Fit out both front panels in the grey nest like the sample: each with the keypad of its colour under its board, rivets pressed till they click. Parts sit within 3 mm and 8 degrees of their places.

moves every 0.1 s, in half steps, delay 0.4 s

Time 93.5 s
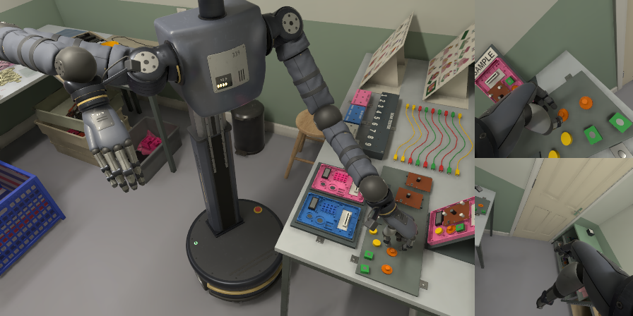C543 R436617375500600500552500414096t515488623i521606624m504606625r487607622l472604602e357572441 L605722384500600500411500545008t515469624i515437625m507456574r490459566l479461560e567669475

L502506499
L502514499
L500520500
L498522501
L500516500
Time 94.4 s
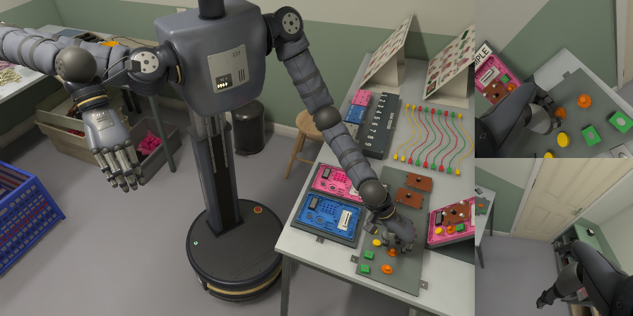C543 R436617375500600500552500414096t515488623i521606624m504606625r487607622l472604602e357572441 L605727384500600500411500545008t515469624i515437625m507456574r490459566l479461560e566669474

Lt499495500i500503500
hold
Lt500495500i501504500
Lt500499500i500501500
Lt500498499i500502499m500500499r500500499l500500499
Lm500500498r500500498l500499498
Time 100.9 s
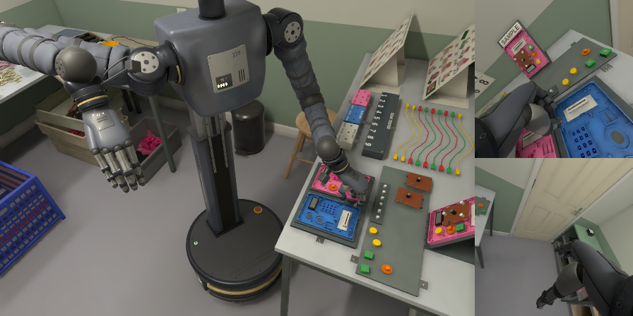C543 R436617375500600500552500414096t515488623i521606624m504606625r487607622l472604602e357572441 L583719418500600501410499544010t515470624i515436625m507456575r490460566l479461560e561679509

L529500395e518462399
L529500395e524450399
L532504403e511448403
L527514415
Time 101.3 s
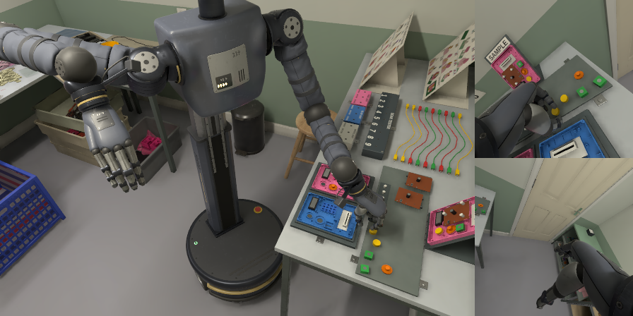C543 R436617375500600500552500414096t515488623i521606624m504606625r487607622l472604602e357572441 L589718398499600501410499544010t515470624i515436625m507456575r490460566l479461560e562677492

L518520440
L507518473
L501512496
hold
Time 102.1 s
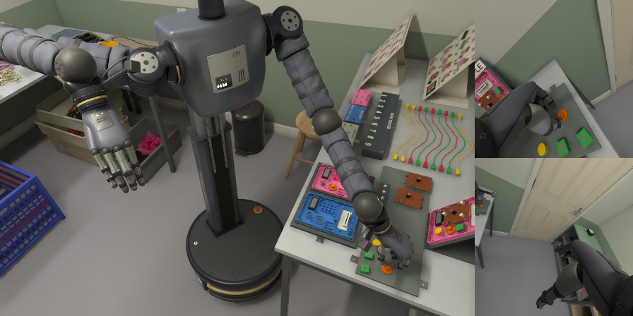C543 R436617375500600500552500414096t515488623i521606624m504606625r487607622l472604602e357572441 L597722370500600500410500544010t515470624i515436625m507456575r490460566l479461560e562662460

L500500500
hold
hold
L500506500
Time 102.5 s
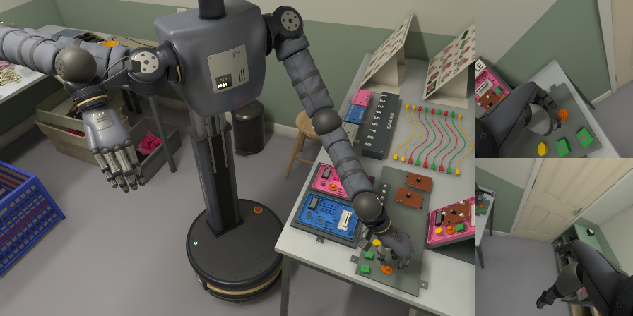C543 R436617375500600500552500414096t515488623i521606624m504606625r487607622l472604602e357572441 L597722370500600500410500544010t515470624i515436625m507456575r490460566l479461560e562662460

L500514500
L500520500
L500520500500502500500
L500516500
L500508500
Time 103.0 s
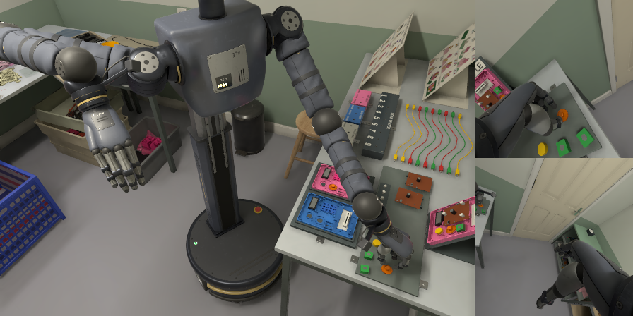C543 R436617375500600500552500414096t515488623i521606624m504606625r487607622l472604602e357572441 L597723370500600500410500544010t515470624i515436625m507456575r490460566l479461560e562662460

hold
hold
Lt500496500i500504500
hold
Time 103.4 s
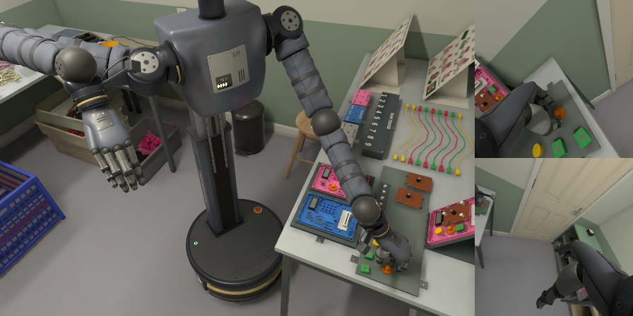C543 R436617375500600500552500414096t515488623i521606624m504606625r487607622l472604602e357572441 L597727370500600500411500545010t515470624i515436625m507456575r490460566l479461560e561662459

Li501505500
Lt500497500i501505500
Lt500497500i501504500
Lt500499499i500502499m500500499
L500498500t500498499i500502499m500500498r500500498l500500498
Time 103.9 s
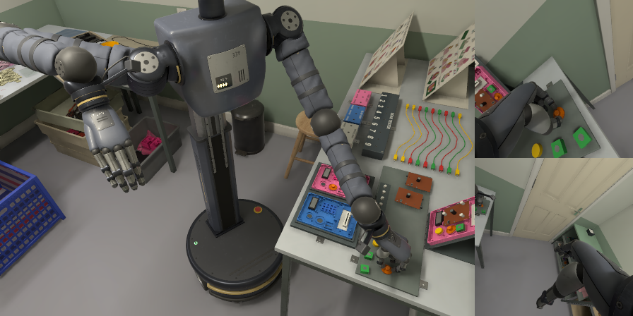C543 R436617375500600500552500414096t515488623i521606624m504606625r487607622l472604602e357572441 L597727370500600500411500545005t515467624i515439625m507456575r490460566l479461560e561662459

L500490500m500500497
L499476502i500503499m500501497r500500497l500500498
L496462507
L480458523
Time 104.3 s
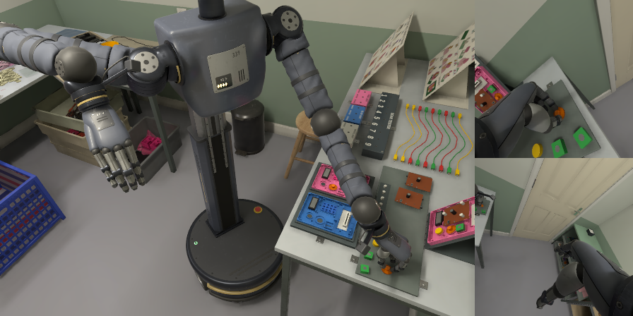C543 R436617375500600500552500414096t515488623i521606624m504606625r487607622l472604602e357572441 L597727370500600500411500545004t515467624i516441626m507456575r490460566l479461560e561662459

L459468545
L443484563
L436494571e492542573
L432498574e494536573
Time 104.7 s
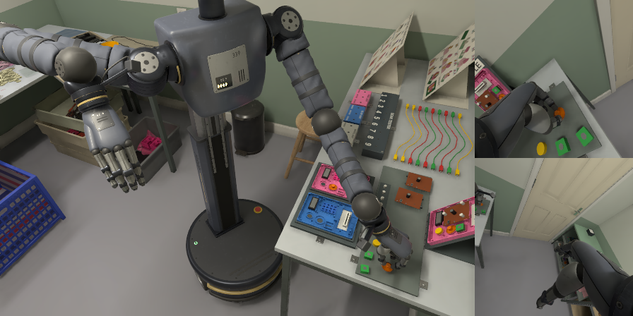C543 R436617375500600500552500414096t515488623i521606624m504606625r487607622l472604602e357572441 L596721371500600500411500545004t515467624i516441625m507457571r490460563l478461557e563664464

L432500574e498528570
L432502574e493524567
L432502574501500502500e484524565
L432502574e479522564
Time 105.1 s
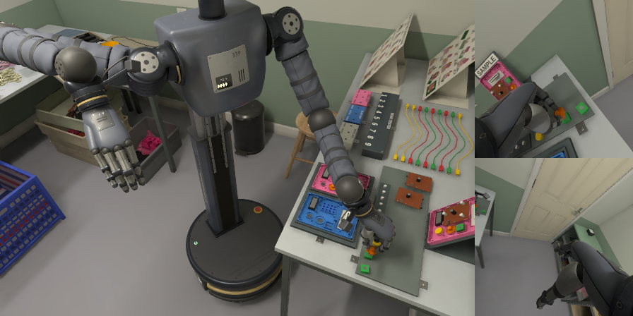C543 R436617375500600500552500414096t515488623i521606624m504606625r487607622l472604602e357572441 L584717385500600500411500545004t515467624i516441625m507457571r490460563l478461557e561673479

L432502574e478518561
L438508566e479514554
L449518555
L467522537
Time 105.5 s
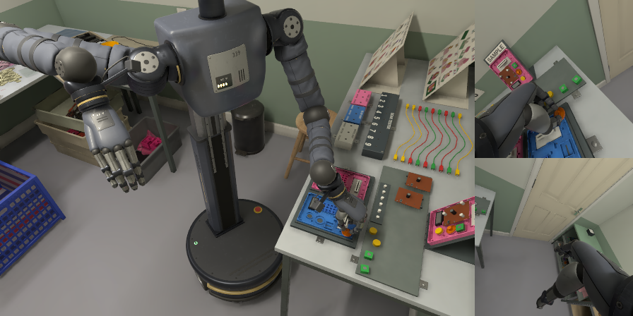C543 R436617375500600500552500414096t515488623i521606624m504606625r487607622l472604602e357572441 L569717401500600500411500545004t515467624i516441625m507457571r490460563l478461557e559679494

L486518515
L499510502
hold
hold
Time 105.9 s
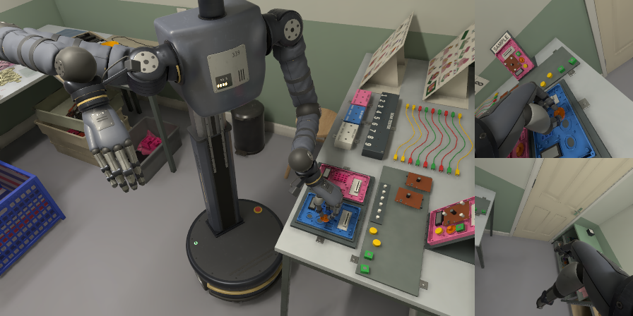C543 R436617375500600500552500414096t515488623i521606624m504606625r487607622l472604602e357572441 L558719413500600500411500545004t515467624i516441625m507457571r490460563l478461557e555681503

L500500500
hold
hold
L500508500
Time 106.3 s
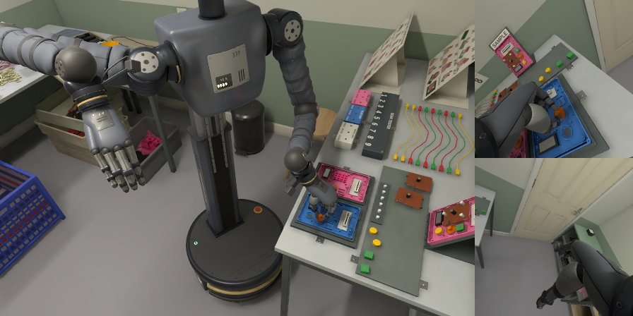C543 R436617375500600500552500414096t515488623i521606624m504606625r487607622l472604602e357572441 L556722415499600500411499545004t515467624i516441625m507457571r490460563l478461557e554681505

L500516500
L500516500
L500512500
L500508500
L500504500
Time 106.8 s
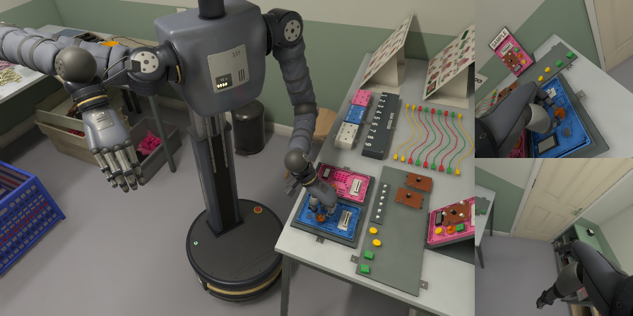C543 R436617375500600500552500414096t515488623i521606624m504606625r487607622l472604602e357572441 L556723415499600500411499545004t515467624i516441625m507457571r490460563l478461557e554681505

L500502500500498500500
hold
hold
Lm500500499l501499499
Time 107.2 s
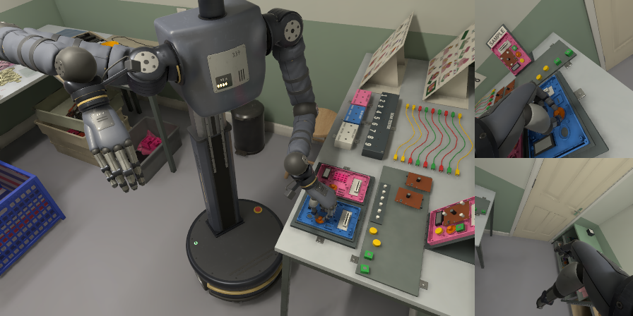C543 R436617375500600500552500414096t515488623i521606624m504606625r487607622l472604602e357572441 L556725415499600500411499545004t515467624i516441625m507457571r490460563l478461557e553681505

Lt500499500i500501500m499500500l501500500
Lt500501500i500498500m500500502r500500502l501500501
Lt500503500i499496500l500500502
Li499496500m500500502r500500502l500500502
Lt500503500m500500502r500500502
L500498500
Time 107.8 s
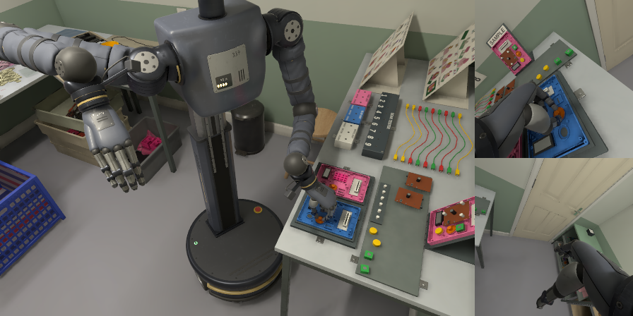C543 R436617375500600500552500414096t515488623i521606624m504606625r487607622l472604602e357572441 L556726415499600500410499544004t515467624i516441625m506457571r490460563l479461557e553681505

L500490500i500498500
L502478499
L511472488i500499500
L526472474
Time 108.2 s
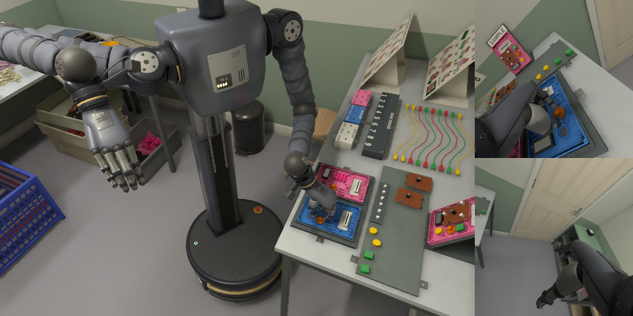C543 R436617375500600500552500414096t515488623i521606624m504606625r487607622l472604602e357572441 L556726415499600500410499544008t515470624i515437625m506457574r490460566l479461559e553681505

L542480452e522490456
L558492435e527484442
L568498426e524482434
L570500425e520478434
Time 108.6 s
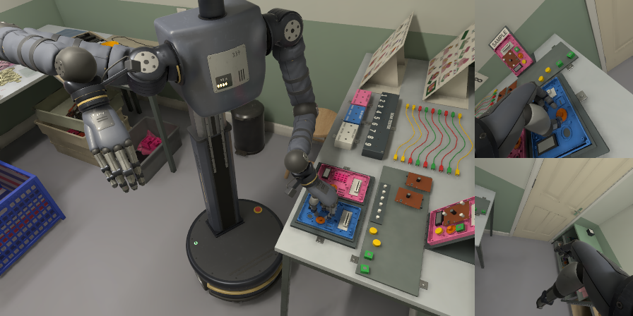C543 R436617375500600500552500414096t515488623i521606624m504606625r487607622l472604602e357572441 L558721413499600500410499544009t515470624i515436625m507457575r490460566l479461559e554681502

L570498425e519474432
L568500426499500498500e517470430
L560506434e512472436
L551512445
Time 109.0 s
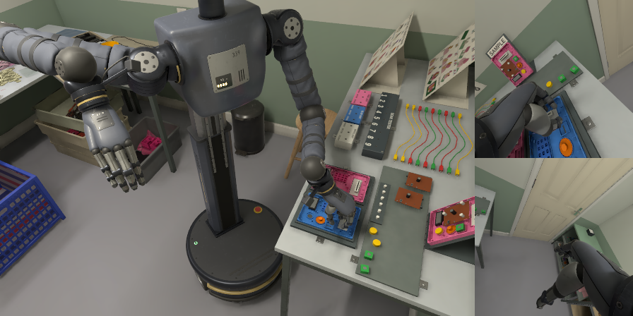C543 R436617375500600500552500414096t515488623i521606624m504606625r487607622l472604602e357572441 L570719399499600501410499544009t515471624i515436625m507457575r490460566l479461559e560677489

L528514469
L510512491
L500508500
hold
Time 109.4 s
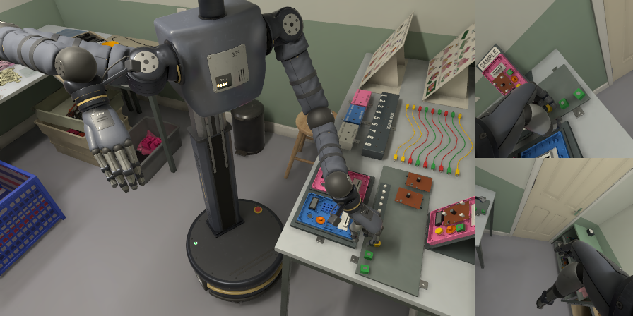C543 R436617375500600500552500414096t515488623i521606624m504606625r487607622l472604602e357572441 L584720384500600501410499544009t515471624i515436625m507457575r490460566l479461559e562671475

hold
hold
hold
L501506502t500505500i500495500
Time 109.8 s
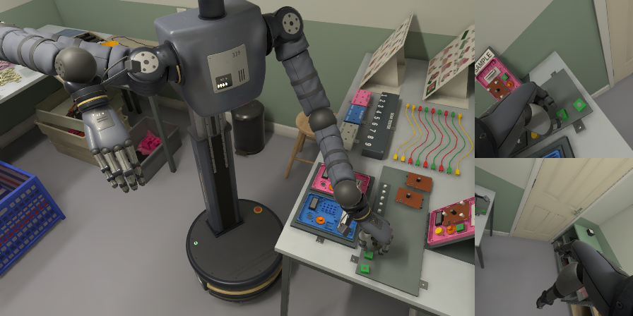C543 R436617375500600500552500414096t515488623i521606624m504606625r487607622l472604602e357572441 L587722381500600501410500544009t515471624i515436625m507457575r490460566l479461559e562670473

L501512502
L498520501
L498522501
L500516500
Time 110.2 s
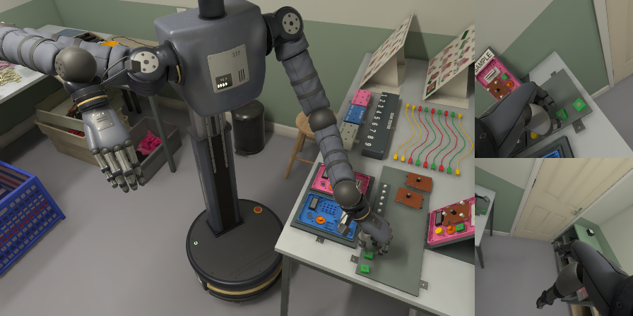C543 R436617375500600500552500414096t515488623i521606624m504606625r487607622l472604602e357572441 L587722381500600501410500544010t515471624i515436625m507457575r490460566l479461559e562670473

L502508499500498500500
hold
L500500500
hold
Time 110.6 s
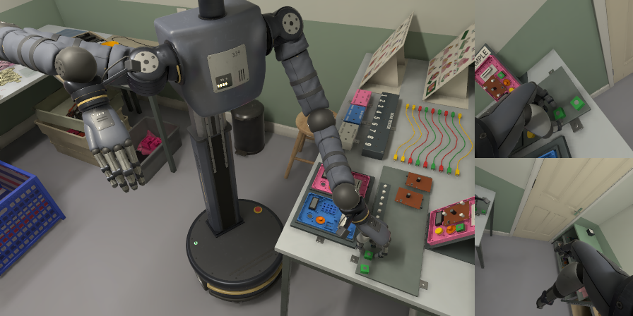C543 R436617375500600500552500414096t515488623i521606624m504606625r487607622l472604602e357572441 L587726381500600501410500544016t515475624i515431625m507457575r490460566l479461559e561671473

hold
Lt501496501i500505500
hold
Lt500496500i500505500
Lt500495500i500505500
Lt500495500i500505500
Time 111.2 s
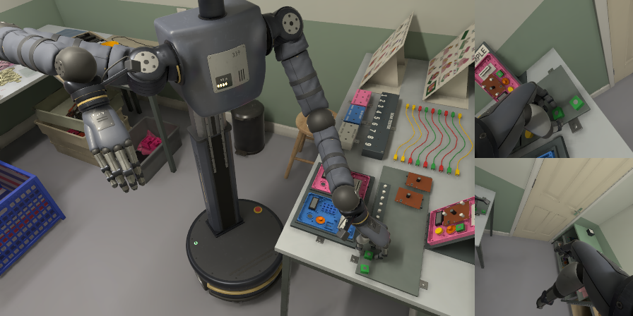C543 R436617375500600500552500414096t515488623i521606624m504606625r487607622l472604602e357572441 L587727381500600501410500543016t515475624i515432625m507457575r490460566l479461559e561670473

Lt500498499i500502499
Lt501495498i501506498m500500497r500500498l500500499
Lt500495498r500500497l500500497
L500496500t500493499i501506499m500500497
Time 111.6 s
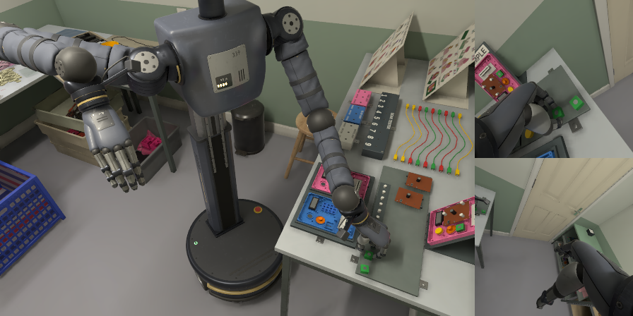C543 R436617375500600500552500414096t515488623i521606624m504606625r487607622l472604602e357572441 L587727381500600501410500543009t515471625i515437626m507457574r490460566l479461559e561670473

L500488500m500500497r500500497l501499497
L501474504m500500497r500500497
L500458508501500502500m500500497l500499498
L498456530502500501500
L493466562507502502500t501494498i501507498m500500497r500499498l500500499
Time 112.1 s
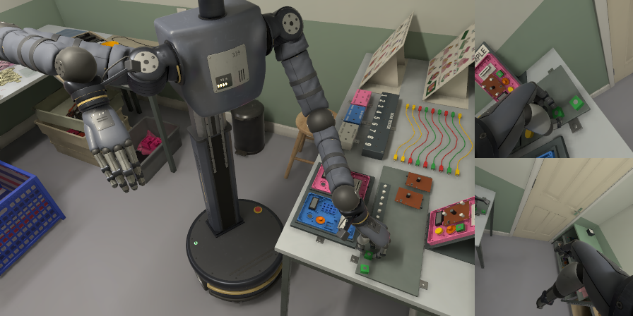C543 R436617375500600500552500414096t515488623i521606624m504606625r487607622l472604602e357572441 L587727381500600501410500543009t515471624i516437625m507457572r490460563l478461557e561670473

L491480588509502503500e522518573
L490492599507500504500e520516582
L490498601507500504500e515514585
L490500601509500502500e513510586
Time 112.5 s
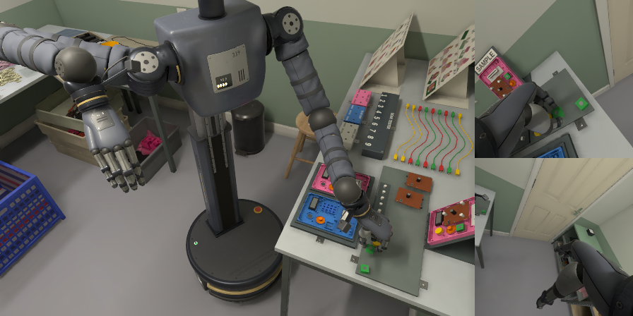C543 R436617375500600500552500414096t515488623i521606624m504606625r487607622l472604602e357572441 L586719384499600501410499543009t515470625i516437626m507456568r490460561l478460554e563671476

L488502601509500502500
L488502601509500503500
L491500603509500503500
L491500603509500503500
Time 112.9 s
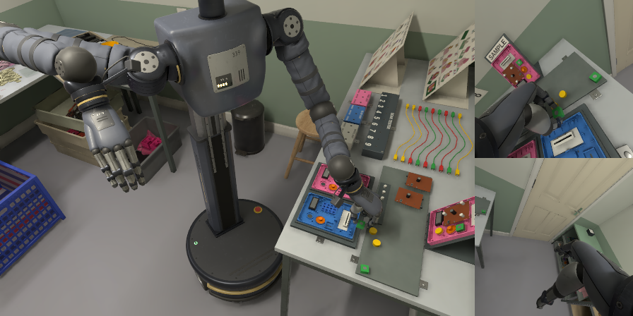C543 R436617375500600500552500414096t515488623i521606624m504606625r487607622l472604602e357572441 L584716407497600508410494544009t515470624i516438626m507456566r490459559l478460554e567675498

L490510593507500504500
L491520576505500503500e506482569
L494524552
L499520523
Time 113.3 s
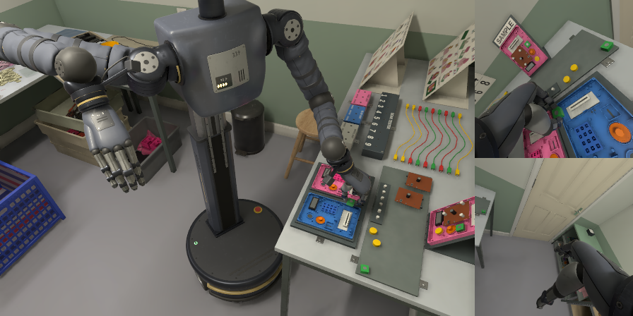C543 R436617375500600500552500414096t515488623i521606624m504606625r487607622l472604602e357572441 L582716430495599514410490543009t515470624i516438626m507456566r490459559l478460554e569674517

L501512504502500499500
hold
hold
hold
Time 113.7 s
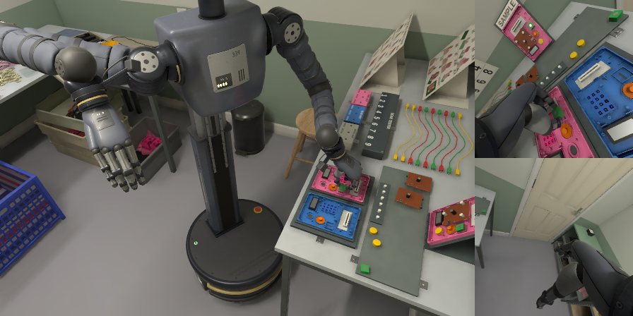C543 R436617375500600500552500414096t515488623i521606624m504606625r487607622l472604602e357572441 L580720445494598516411487543009t515470624i516438626m507456566r490459559l478460554e569672529

hold
hold
hold
L500508500501502502500
